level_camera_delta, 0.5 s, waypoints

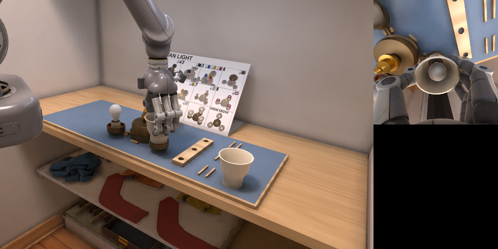R -69 334 813, 3 100 -3, 56 -5 -83, 69, tips 0 -45 175, 30 36 178, 0 47 178, -30 36 178. Base. Camera 440, 2 38 93, 100 -6 0

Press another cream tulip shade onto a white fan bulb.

R501518500501499499485t500529493i500486497m500477497r500487497 B500500500
